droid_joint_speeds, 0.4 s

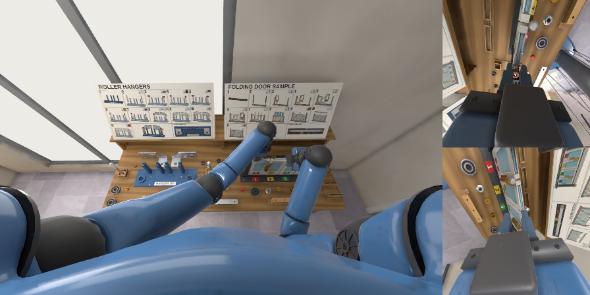R joints 21 -4 130 8 -104 -108, 439 -318 294, 39 0 -92, 92 1 39, 24. L joints -44 37 62 0 -100 -46, 489 -180 236, 0 0 -100, -100 -1 0, 17. Torso joints 845. Base. Head 0 58. Camera 99 0 956, 53 0 -85, 0 -100 0

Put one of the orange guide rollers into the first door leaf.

[0.00, 0.00, 0.00, 0.00, 0.00, 0.00, 0.74, 0.00, 0.00, -0.04, 0.00, 0.04, 0.00, 1.00, 0.000, 0.000, 0.000, 0.000, 0.00, 0.00]
